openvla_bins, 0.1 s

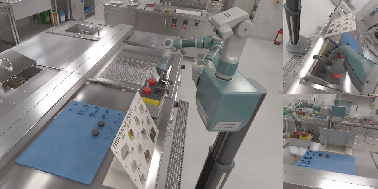R 146 -109 1389, -7 79 61, -32 56 -76, 15, tips 14 32 124, 24 62 125, 6 62 125, -10 43 56, -22 42 51. Base. Camera 892, 8 -82 -57

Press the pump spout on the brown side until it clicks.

128 128 128 128 128 128 53 128 128 128 128 128 128 128 128 128 128 128 130 128 127 129 128 128 128
